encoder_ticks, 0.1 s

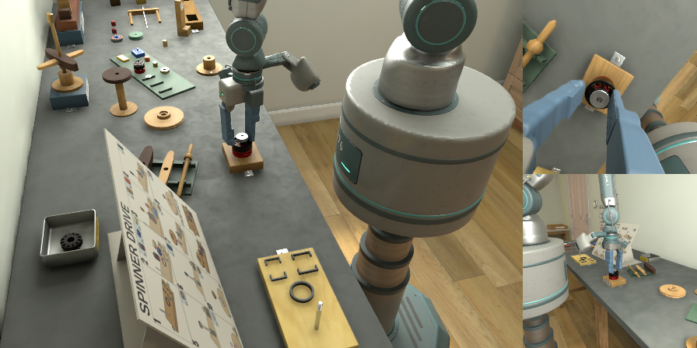R joints 18 37 138 2 5 -128, 365 -107 67, 0 0 -100, -95 -32 0, 38. Torso joints 260. Base. Camera 501 797 704, -14 -76 -64, -99 17 2
2251,2470,3614,2070,2109,588,38,260,0,0,2048

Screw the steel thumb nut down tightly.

2254,2470,3611,2068,2114,509,0,260,0,0,2048
